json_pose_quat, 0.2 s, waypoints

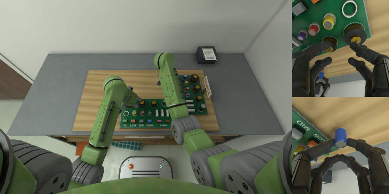R 629 -139 71, 37 -23 -90, 52 86 0, 18, tips 19 -15 146, 18 18 146, -18 3 146, -18 -6 146. L 441 71 98, 30 -16 -94, 47 88 0, 35, tips 18 25 146, 18 -25 146, -18 -25 147, -18 25 146. Base. Head 0 60. Camera 98 0 738, 50 0 -87, 0 -100 0
{"right": {"position": [0.629, -0.139, 0.071], "rotation": [0.216, 0.262, 0.939, -0.061], "gripper": 0.018, "thumb": [0.019, -0.015, 0.146], "index": [0.018, 0.018, 0.146], "middle": [-0.018, 0.003, 0.146], "ring": [-0.018, -0.006, 0.146]}, "left": {"position": [0.441, 0.071, 0.098], "rotation": [0.168, 0.239, 0.955, -0.042], "gripper": 0.035, "thumb": [0.018, 0.025, 0.146], "index": [0.018, -0.025, 0.146], "middle": [-0.018, -0.025, 0.147], "ring": [-0.018, 0.025, 0.146]}, "base": [0.000, 0.000, 0.000], "head": [0.002, 1.049]}

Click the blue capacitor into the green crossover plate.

{"right": {"position": [0.598, -0.105, 0.091], "rotation": [0.215, 0.261, 0.939, -0.062], "gripper": 0.003, "thumb": [0.018, 0.015, 0.128], "index": [0.018, -0.025, 0.117], "middle": [-0.018, -0.039, 0.111], "ring": [-0.018, 0.035, 0.113]}, "left": {"position": [0.474, 0.118, 0.117], "rotation": [0.169, 0.201, 0.964, -0.035], "thumb": [0.018, 0.026, 0.146]}}
